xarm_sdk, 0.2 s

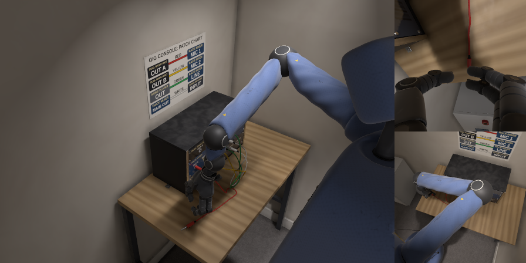R 597 90 868, 23 20 -95, -97 11 -21, 24, tips 0 -24 159, 15 23 160, -15 22 160. Base. Camera -123 597 1861, 66 -48 -58, -59 -81 1
arm.set_servo_cartesian([596.6, 89.9, 867.5, -167.7, 12.4, -93.7])
arm.set_gripper_position(134)
arm.move_thumb(0.0, -24.1, 159.0)
arm.move_index(15.2, 22.6, 160.4)
arm.move_middle(-15.2, 22.2, 160.0)
base.move(0.0, 0.0, 0.0)

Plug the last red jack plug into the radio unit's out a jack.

arm.set_servo_cartesian([586.6, 105.3, 846.8, -179.1, 7.1, -88.1])
arm.set_gripper_position(137)
arm.move_thumb(0.0, -24.7, 159.1)
arm.move_index(15.2, 22.5, 160.5)
arm.move_middle(-15.2, 22.1, 160.0)
base.move(0.0, -0.1, 0.0)
